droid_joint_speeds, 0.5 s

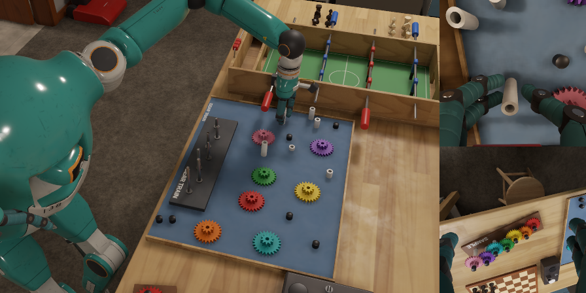R joints 124 110 -53 133 130 -91 -38, 334 -250 251, 16 23 -96, -17 96 20, 126, tips 0 -75 146, 12 74 147, -12 74 147. L joints 85 109 -69 94 -75 76 -72, 446 540 41, 0 1 -100, 20 -98 -1, 19, tips 0 19 145, 12 -17 146, -12 -17 146. Torso joints 363. Base. Camera 855 -462 952, -38 61 -70, 85 53 0

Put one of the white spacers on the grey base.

[0.00, 0.00, 0.00, 0.00, 0.00, 0.00, 0.00, 0.00, 0.000, 0.000, 0.000, 0.000, 0.000, 0.000, 0.000, 0.000, 0.000, -0.01, 0.00, 0.00, 0.00, 0.00, -0.01, 0.00, 0.97, 0.000, -0.019, 0.000, 0.000, 0.015, 0.000, 0.000, 0.015, 0.000, 0.000, 0.000, 0.000, 0.000]
